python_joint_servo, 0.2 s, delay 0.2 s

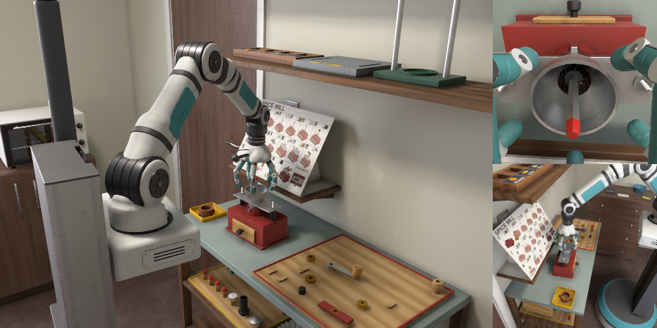R joints -33 42 86 0 52 -14, 574 329 207, 0 0 -100, 68 73 0, 104, tips 0 -60 146, 57 -19 146, 35 49 146, -35 49 147, -57 -19 147. Torso joints 811. Camera -193 -948 818, 46 82 -34, 87 -49 0
arm.servo_j([-0.569, 0.726, 1.503, -0.001, 0.909, -0.253])
arm.gripper.move(0.104)
arm.move_thumb(0.000, -0.060, 0.146)
arm.move_index(0.057, -0.019, 0.146)
arm.move_middle(0.035, 0.049, 0.146)
arm.move_ring(-0.035, 0.049, 0.147)
arm.move_little(-0.057, -0.019, 0.147)
torso.move(0.811)

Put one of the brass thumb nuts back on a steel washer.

arm.servo_j([-0.568, 0.711, 1.497, -0.001, 0.933, -0.254])
arm.gripper.move(0.105)
arm.move_index(0.056, -0.019, 0.146)
arm.move_middle(0.036, 0.049, 0.146)
arm.move_ring(-0.036, 0.049, 0.147)
arm.move_little(-0.058, -0.019, 0.147)
